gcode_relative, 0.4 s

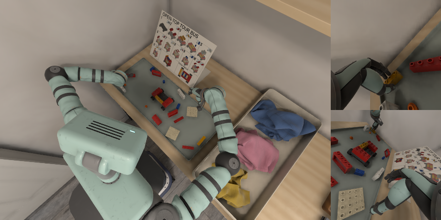R 603 54 98, 0 0 -100, 22 98 0, 74, tips 12 -4 104, 20 82 105, 6 82 105. L 385 542 28, 1 20 -98, -5 -98 -20, 22, tips 12 -22 104, 20 -57 105, 5 -57 106. Base. Camera 227 -146 897, 24 31 -92, 72 -69 -4

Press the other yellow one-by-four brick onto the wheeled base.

T2 G91 G1 X-0.2 Y-0.1 Z-0.9 A0.0 B0.0 C0.0 S11.3
T2 M100 (thumb) -0.2 -5.1 0.0
T2 M100 (index) 0.0 4.6 0.0
T2 M100 (middle) 0.0 5.9 0.0
